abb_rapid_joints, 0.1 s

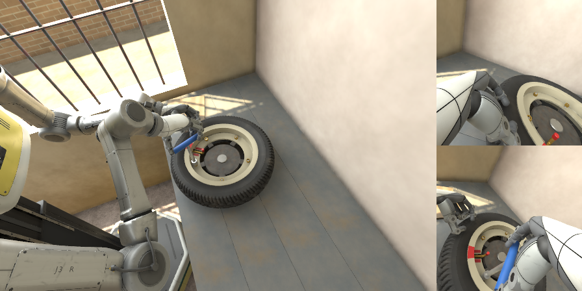R joints 30 16 -61 124 2 -101 58, 487 23 218, 2 -1 -100, 97 26 1, 85, tips 10 -3 134, 24 87 136, 7 110 135, -11 94 131. L joints -7 18 -19 111 23 -36 57, 547 166 107, 27 -76 -59, -94 -34 0, 18, tips 16 -27 122, 18 -75 123, 7 -47 80, -11 -44 71. Torso joints 887. Base. Camera 481 -449 768, 15 58 -80, 91 -40 -12
T_ROB_R: MoveAbsJ [30.4,16.3,-60.7,123.5,2.3,-100.5,58.3], vmax, fine, tool0;
T_ROB_R: g_MoveTo 85.3;
T_ROB_R: Set_thumb [9.8,-3.1,134.3];
T_ROB_R: Set_index [24.3,87.1,135.8];
T_ROB_R: Set_middle [7.0,109.7,135.4];
T_ROB_R: Set_ring [-11.1,93.9,131.0];
T_ROB_L: MoveAbsJ [-7.1,18.4,-19.1,111.0,23.4,-36.2,57.3], vmax, fine, tool0;
T_ROB_L: g_MoveTo 17.9;
T_ROB_L: Set_thumb [15.8,-26.8,121.8];
T_ROB_L: Set_index [17.5,-75.2,123.4];
T_ROB_L: Set_middle [6.9,-46.6,80.2];
T_ROB_L: Set_ring [-10.6,-43.7,70.8];
Set_torso [887.2];
Set_base [0.0,0.0,0.0];

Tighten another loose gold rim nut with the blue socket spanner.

T_ROB_R: MoveAbsJ [30.5,15.9,-60.4,122.7,2.1,-100.8,58.8], vmax, fine, tool0;
T_ROB_R: g_MoveTo 70.3;
T_ROB_R: Set_thumb [8.6,12.9,136.0];
T_ROB_R: Set_index [24.3,86.2,135.8];
T_ROB_R: Set_middle [6.0,94.1,135.3];
T_ROB_R: Set_ring [-11.1,94.4,131.0];
T_ROB_L: MoveAbsJ [-7.1,18.2,-19.3,110.3,23.2,-35.7,56.9], vmax, fine, tool0;
T_ROB_L: g_MoveTo 21.3;
T_ROB_L: Set_thumb [15.7,-23.0,123.4];
T_ROB_L: Set_middle [6.9,-46.7,79.6];
T_ROB_L: Set_ring [-10.6,-43.6,70.2];
